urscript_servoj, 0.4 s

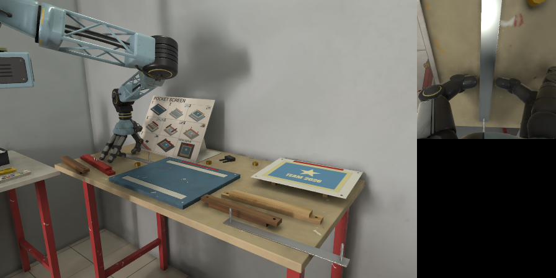R joints 3 102 69 96 75 -72 76, 524 446 11, 0 -1 -100, -92 -38 1, 34, tips 0 -30 158, 30 124 158, 0 27 160, -30 125 157. Torso joints 791. Camera 168 -948 433, 48 84 -25, 86 -50 -2
servoj([0.0515, 1.7855, 1.2029, 1.6824, 1.3057, -1.2491, 1.3240])
rq_move(198)
set_thumb([0.000, -0.030, 0.158])
set_index([0.030, 0.124, 0.158])
set_middle([0.000, 0.027, 0.160])
set_ring([-0.030, 0.125, 0.157])
set_torso([0.791])

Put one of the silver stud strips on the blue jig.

servoj([0.0496, 1.7990, 1.1984, 1.6710, 1.2931, -1.2437, 1.3209])
set_index([0.030, 0.125, 0.157])
